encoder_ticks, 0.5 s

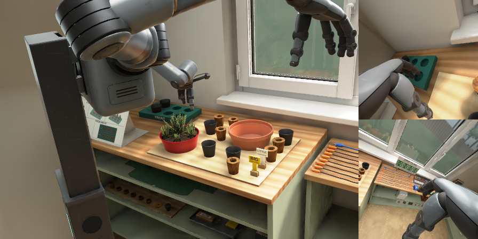R joints 87 146 -72 136 112 -60 12, 383 -449 1324, 0 0 -100, 100 0 0, 96, tips 17 -13 122, 29 106 123, 6 107 125, -18 107 121. L joints 44 78 -84 109 39 -78 138, 492 429 929, 0 0 -100, -21 -98 0, 87, tips 17 5 124, 28 -99 125, 6 -99 125, -13 -40 66. Torso joints 807. Base. Camera -189 -998 1520, 37 84 -39, 89 -44 -10
3037,3712,1229,3597,3328,1367,2186,96,17,-13,122,29,106,123,6,107,125,-18,107,121,2552,2936,1091,3284,2489,1161,3624,87,17,5,124,28,-99,125,6,-99,125,-13,-40,66,807,0,0,2048

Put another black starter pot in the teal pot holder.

3037,3712,1230,3597,3329,1365,2186,96,17,-13,122,29,106,124,6,107,125,-18,107,121,2605,2799,1074,3266,2442,1115,3573,88,16,5,124,28,-98,125,6,-98,125,-13,-40,66,807,0,0,2048
